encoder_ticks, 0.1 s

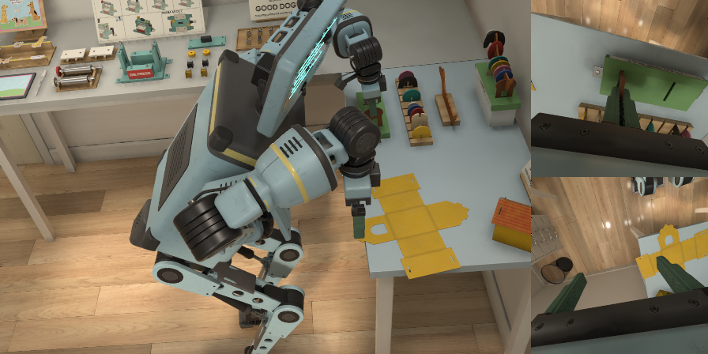R joints 49 136 20 108 -34 102 -153, 328 -354 327, 0 0 -100, 0 100 0, 110. L joints 147 57 -96 129 -79 90 -108, 425 235 82, 10 0 -100, -1 100 0, 4. Torso joints 261. Base. Camera 271 -1170 1268, -10 70 -71, 99 2 -12
2607,3598,2281,3272,1657,3214,312,110,3722,2702,959,3518,1151,3077,821,4,261,0,0,2048

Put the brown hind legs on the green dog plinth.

2607,3598,2281,3272,1657,3214,312,110,3715,2693,958,3496,1169,3083,808,0,261,0,0,2048
